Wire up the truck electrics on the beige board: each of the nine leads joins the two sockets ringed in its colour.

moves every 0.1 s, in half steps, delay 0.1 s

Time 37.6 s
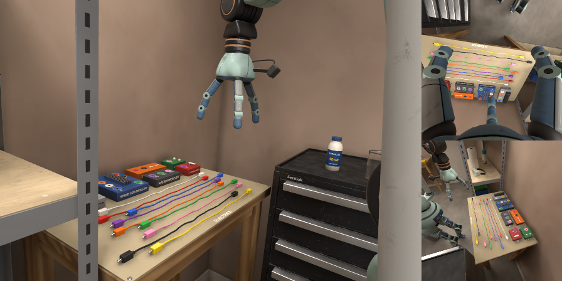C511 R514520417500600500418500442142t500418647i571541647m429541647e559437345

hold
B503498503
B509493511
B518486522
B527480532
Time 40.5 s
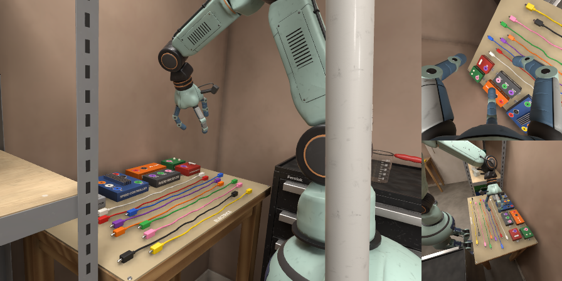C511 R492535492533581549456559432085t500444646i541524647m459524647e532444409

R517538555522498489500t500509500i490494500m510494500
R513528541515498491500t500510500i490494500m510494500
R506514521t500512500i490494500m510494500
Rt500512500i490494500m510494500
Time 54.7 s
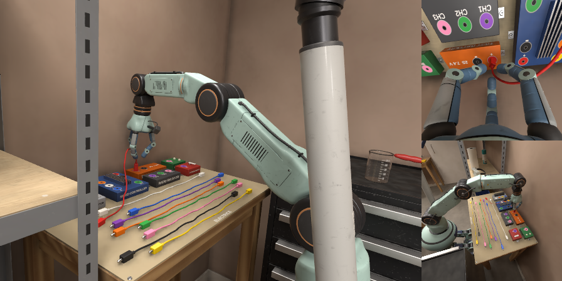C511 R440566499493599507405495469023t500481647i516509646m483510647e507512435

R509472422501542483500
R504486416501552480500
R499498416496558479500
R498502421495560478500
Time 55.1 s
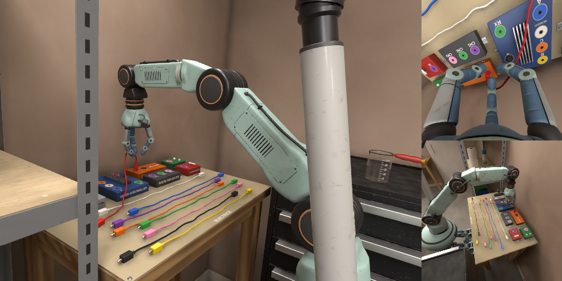C511 R442561482507599508400507502023t500481647i516509646m483510647e508504426

R497506425492560478500
R494508428489560478500
R495510431485562480500
R495514431484562482500
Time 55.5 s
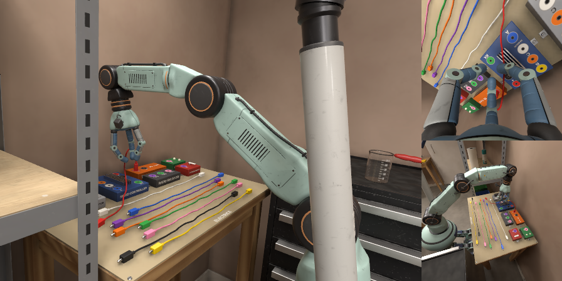C511 R442562465524597494414524544023t500481647i516510646m483510647e501508423

R498514433483562483500
R498514433482562488500
R499516432480562489500
R499516429478562489500
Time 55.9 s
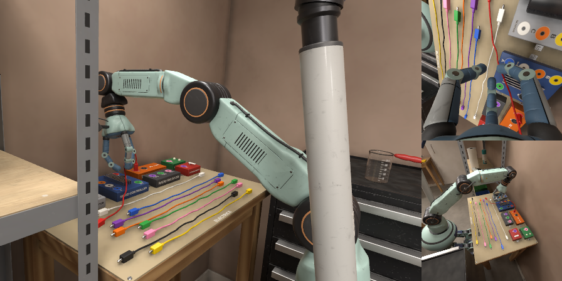C511 R441565450527592470446540574023t500481647i516510646m483510647e498512423

R499518429477562494500
R499522429477562497500
R500524428478560498500
R499528429482554500500
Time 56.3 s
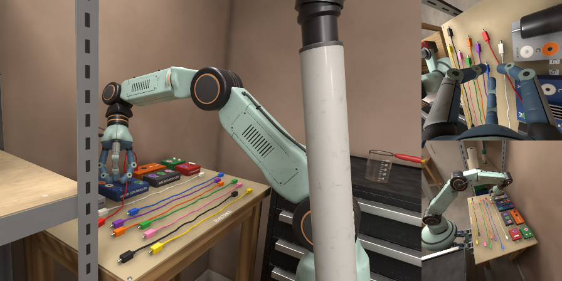C511 R440569433512584447485555582023t500481647i516510646m483510647e504504421

R498532436483546502500
R499534450487534503500
R499532466492522504500
R501528477496512502500
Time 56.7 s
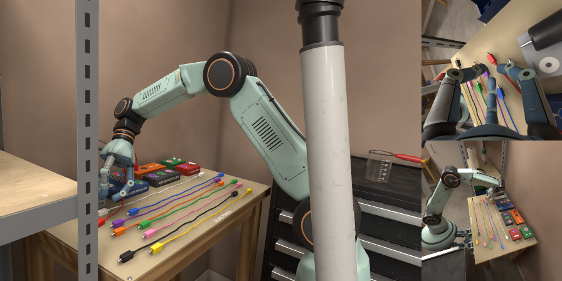C511 R439577419493577436510564576023t500481647i516510646m483510647e512494417

R499516489
hold
hold
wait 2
R500506490497500500500
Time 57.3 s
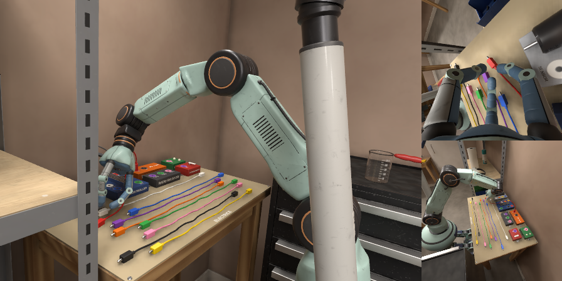C511 R439579418491576436511565576023t500481647i516510646m483510647e512494417

R499514479493498502500
R500520474490498502500
R499522476490498502500
R500524482493500502500
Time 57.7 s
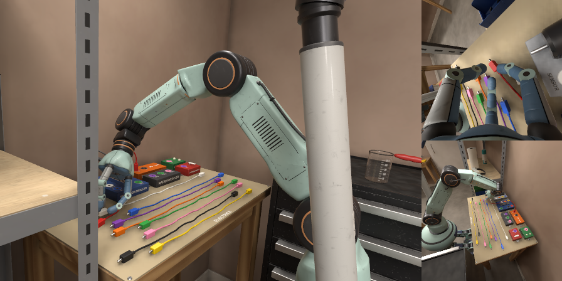C511 R439581414491573433510568573023t500481647i516510646m483510647e511495417

R499522489496500502500
R499518494
R500514497t500505500i496498500m505497500
R500508497
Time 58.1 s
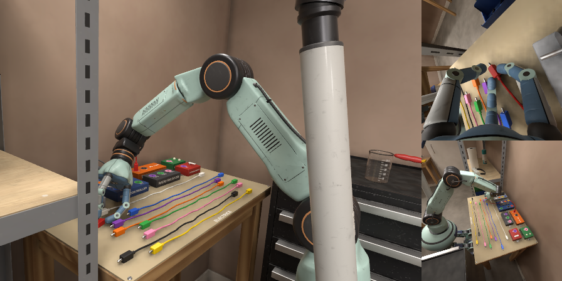C511 R439586411491571430509570570023t500481647i516510646m483510647e509497417

Rt500503500i498499500m502499500
R500502500t500504498i495498498m505498497
R500502500t500507496i490495495m510495494
Rt500511494i485492491m516492491
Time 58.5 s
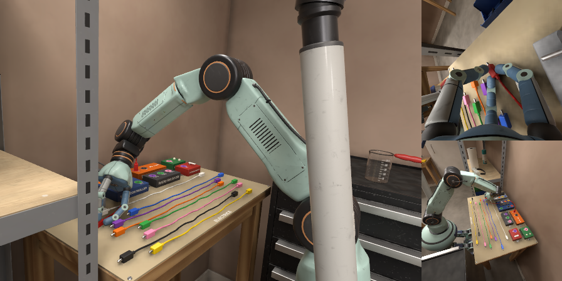C511 R439587411491571430509570570015t500485647i514507646m486507647e509497417

Rt500511494i483492490m517492490
Ri483493490m517493490
Rt500506497i482494490m517494490
hold
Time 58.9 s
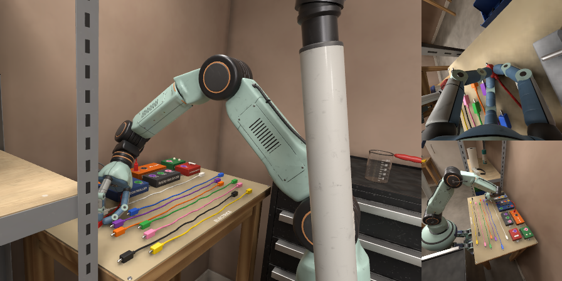C511 R439587411491571430509570570007t500492643i513504645m488504645e509497417

hold
R500496500
R499490502m518494490
R499472507
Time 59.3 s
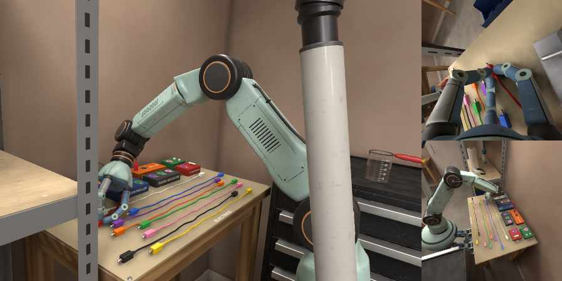C511 R439586411490571430509570570007t500492643i513504645m488504645e509497417

R500456516504496498500
R502452533514486499500i482495490
R500454547524476499500
R499460561534468499500
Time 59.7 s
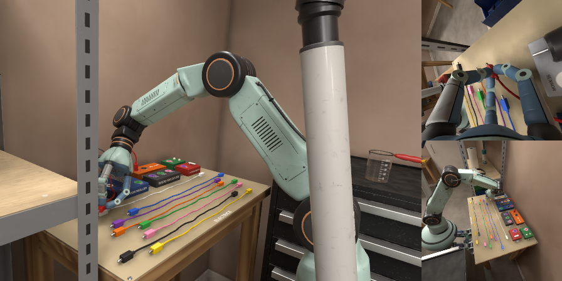C511 R439578416496576435504565576007t500492643i513504645m488504645e511495416

R498468568540462502500i481495489m518495489
R500476570542460506500
R501482568542460509500t500505497
R502486567542460511500
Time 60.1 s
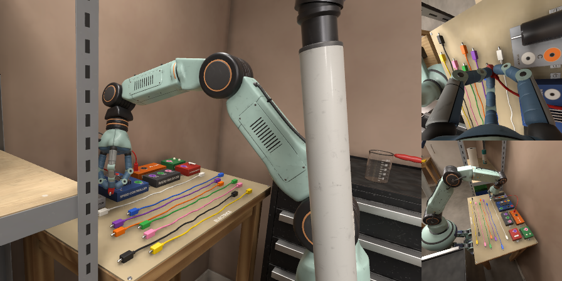C511 R439571432508592460479540589007t500492643i513505645m488504645e509496416

R502492564543460514500
R503492562540458517500
R503494562538458520500m519495490
R504496565539458524500
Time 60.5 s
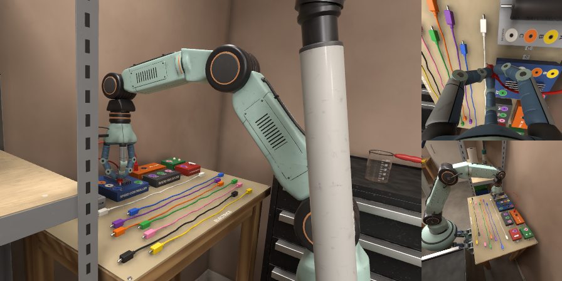C511 R440569447504600492449509586007t500492643i513505645m488504645e512492413

R505496563535460526500i481496490m519496490
R504496565533460529500t500504498i480496489
R502498567532460531500m519495489
R500498570529460534500
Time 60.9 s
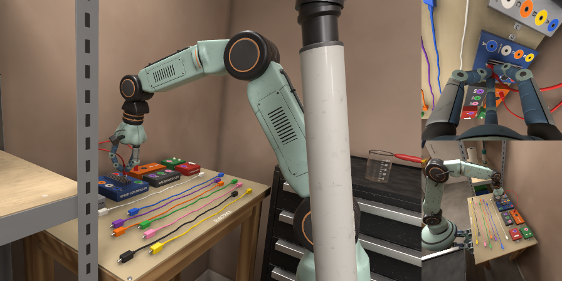C511 R440569462482597515427477565007t500492643i512505645m488504645e522485410

R499500571523460535500
R490502575519462536500
R479508573518466535500i480496489
R460516558516472528500m520495489
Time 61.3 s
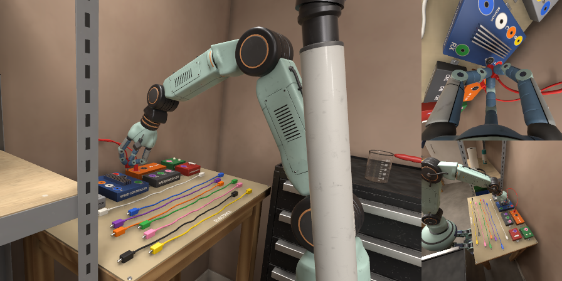C511 R437568477452586521423448536007t500492643i512505645m488504645e529482411

R444520537509480520500
R447518521504490511500
R460512511
R476506504t500503499
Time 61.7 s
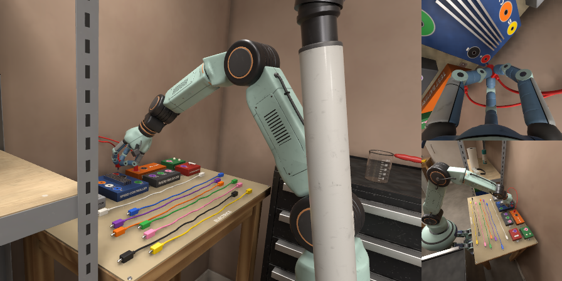C511 R427572485440578519426437523007t500492643i512505645m488504645e523488418

R489502501
Ri479496488m520495488
R499500502
hold
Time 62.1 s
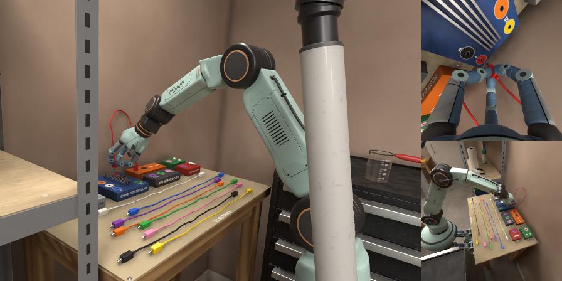C511 R424572486440578519426437523007t500492643i512505645m488504645e521489419

Rm520496488
Ri480497489
hold
hold
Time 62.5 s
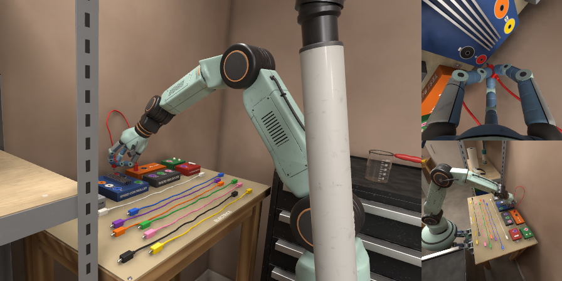C511 R424572486440578519426437523007t500492643i512505645m488504645e521490420

R504508498507500498500t500502499
R508514496509500495500
R507514495505500497500
R501512498503500500500
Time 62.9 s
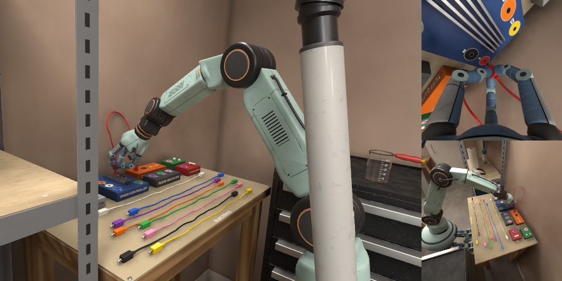C511 R425574485442578522425438521007t500492643i512505645m488504645e521489419

R500512500
R500510500m521496488
R500508500i479496488
R500508500i480497489m520496489
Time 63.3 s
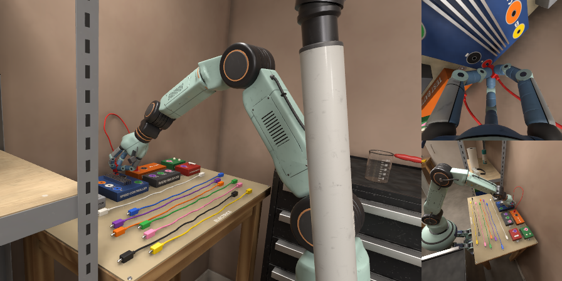C511 R425576485441578523425437520007t500492643i512505645m488505645e521489419

R497510500m520496489
R497512500
Rt500501500
hold
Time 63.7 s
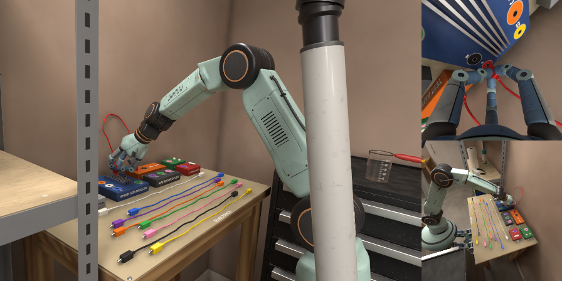C511 R425577485441577523425437520007t500493643i512507645m488506645e521490419

hold
R500504500i489497495m511497495
R500500500500500500500i499500500m501500500
R498500499t500498500i502501500m498501500
R498498499500500497500t500497500i502502500m498501500
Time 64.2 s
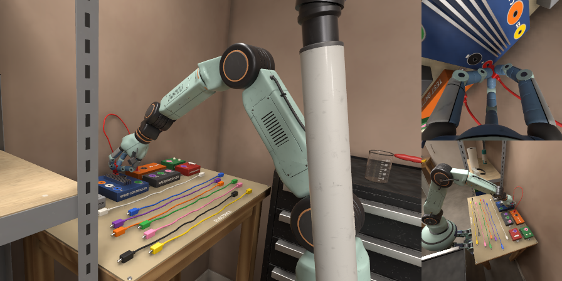C511 R425577485441577523425437520008t500493643i513507646m488506645e521490419

R494490498494500485500
R491482498487500469500t500498500
R489480504482502452500
R488482508483504445500t500496504i497499501m502500501
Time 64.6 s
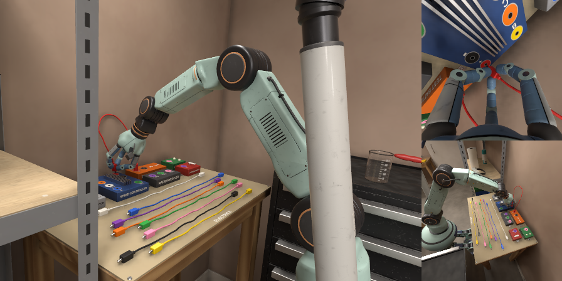C511 R425575485451585519418447523013t500490643i515509646m486507645e518492420

R488488508485504449500
R488492505486504457500t500499503i497498501m503499501
R492496501489502473500t500499500i498499499m502500499
Rt500509495i487493492m512494493
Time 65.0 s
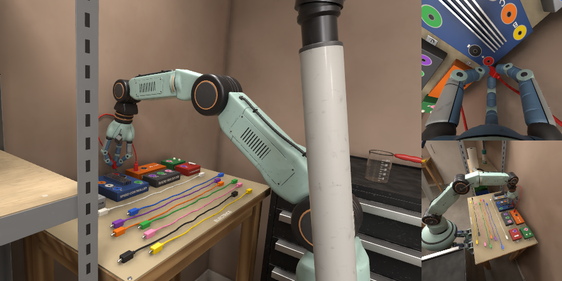C511 R423572486485598509406483530015t500487647i514508647m486507647e503511428

Rt500518489i475486482m524487483
Rt500525482i466482471m533482471
Rt500521485i466484472m534484471
Rt500519486i467485472
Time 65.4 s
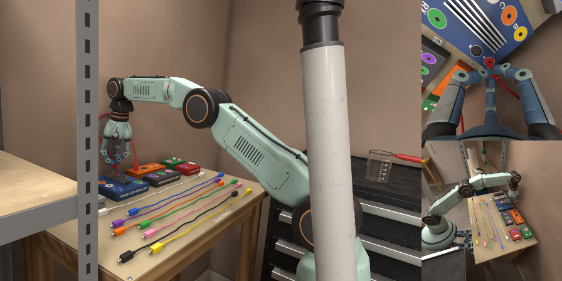C511 R423572486490599507405488530004t500495642i512503644m488503645e500516430

R503500500t500518487
Rm534485471
R503502500
R504506498
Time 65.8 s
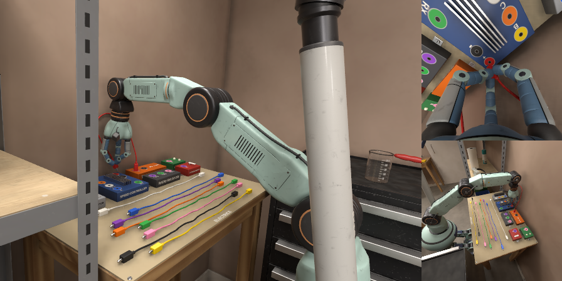C511 R423572486490599507405488530003t500495642i511503644m488503645e500515430

R503510500
R500512500
R500514500
R500516500
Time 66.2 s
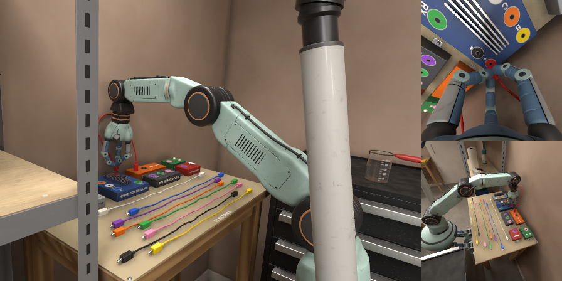C511 R424574486490599507405488530003t500495642i511503644m488503645e500514430

R499514502t500517488i467486473m535485471
R499514502
R499510502
R500502500
